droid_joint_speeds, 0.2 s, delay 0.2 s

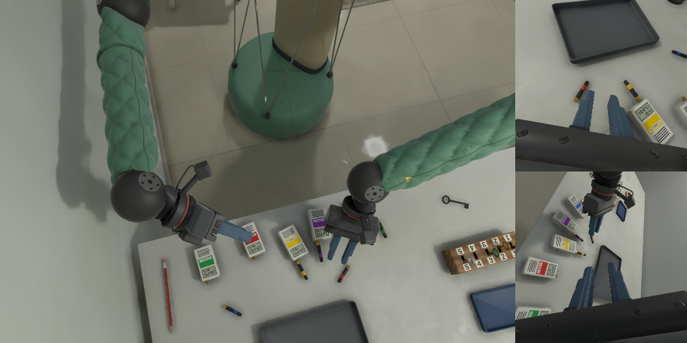R joints 67 -13 -59 56 97 -73 46, 782 469 237, -35 74 -57, 0 61 79, 22. L joints 29 90 -54 117 33 -49 -102, 660 653 70, 61 27 -75, 40 -92 0, 22. Torso joints 648. Camera 844 560 923, -25 -21 -95, -65 76 0

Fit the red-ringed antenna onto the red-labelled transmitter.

[-0.01, -0.01, 0.03, -0.04, 0.01, -0.01, -0.28, 0.80, -0.09, 0.17, -0.06, -0.12, 0.18, 0.61, -0.45, 0.80, 0.000]
